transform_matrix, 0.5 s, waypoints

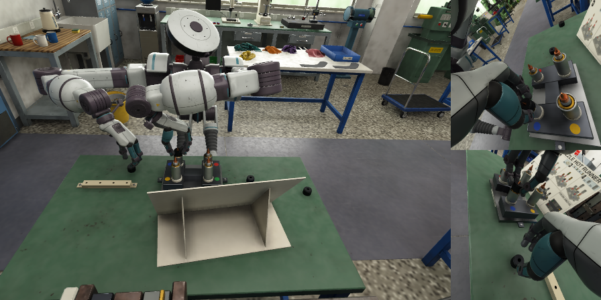R 587 -260 65, 0 0 -100, 64 77 0, 39, tips 21 29 153, 34 88 155, 9 88 154. L 604 -63 122, -1 0 -100, 43 -90 -1, 23, tips 23 -35 153, 34 -79 154, 9 -79 154. Base. Camera 1422 32 717, -81 9 -58, 7 100 6
right matrix: -0.766 0.643 -0.003 0.587 0.643 0.766 0.000 -0.260 0.003 -0.002 -1.000 0.065; gripper: 0.039; thumb: 0.021 0.029 0.153; index: 0.034 0.088 0.155; middle: 0.009 0.088 0.154
left matrix: 0.904 0.427 -0.014 0.604 0.427 -0.904 -0.001 -0.063 -0.013 -0.005 -1.000 0.122; gripper: 0.023; thumb: 0.023 -0.035 0.153; index: 0.034 -0.079 0.154; middle: 0.009 -0.079 0.154
base: 0.000 0.000 0.000

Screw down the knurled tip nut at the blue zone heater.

right matrix: -0.764 0.645 0.000 0.586 0.645 0.764 0.000 -0.260 0.000 0.000 -1.000 0.064; gripper: 0.040; thumb: 0.022 0.028 0.154; index: 0.034 0.088 0.154
left matrix: 0.804 0.594 -0.001 0.605 0.594 -0.804 0.001 -0.064 0.000 -0.001 -1.000 0.122; gripper: 0.028; thumb: 0.024 -0.033 0.153; index: 0.034 -0.082 0.154; middle: 0.009 -0.082 0.154
